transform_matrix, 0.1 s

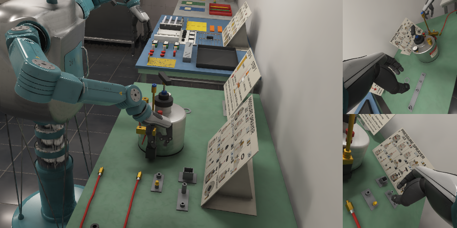R 510 -271 200, 4 1 -100, 94 34 4, 12, tips 15 28 124, 15 66 126, 7 43 74. L 336 337 384, 0 0 -100, -87 50 0, 39, tips 15 -20 124, 23 -74 126, 6 -74 125. Base. Camera 604 -1276 868, -5 88 -48, 99 10 6
right matrix: -0.344 0.938 0.041 0.510 0.939 0.344 0.014 -0.271 -0.001 0.043 -0.999 0.200; gripper: 0.012; thumb: 0.015 0.028 0.124; index: 0.015 0.066 0.126; middle: 0.007 0.043 0.074
left matrix: -0.500 -0.866 -0.001 0.336 -0.866 0.500 0.000 0.337 0.001 0.000 -1.000 0.384; gripper: 0.039; thumb: 0.015 -0.020 0.124; index: 0.023 -0.074 0.126; middle: 0.006 -0.074 0.125
base: 0.000 0.000 0.000

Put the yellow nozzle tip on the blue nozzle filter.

right matrix: -0.343 0.938 0.044 0.510 0.939 0.343 0.014 -0.271 -0.002 0.046 -0.999 0.155; thumb: 0.015 0.027 0.124; index: 0.015 0.067 0.126
left matrix: -0.500 -0.866 -0.001 0.335 -0.866 0.500 0.000 0.337 0.001 0.001 -1.000 0.384; gripper: 0.040; index: 0.023 -0.074 0.125
